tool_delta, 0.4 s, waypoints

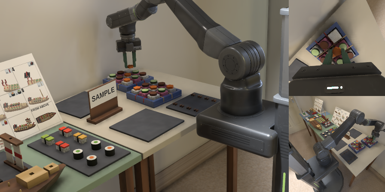R -111 714 2137, 0 100 0, 98 0 19, 28. Base. Camera 800, -2 38 93, 100 6 0

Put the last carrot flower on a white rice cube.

R545497506501501504498 B500500500
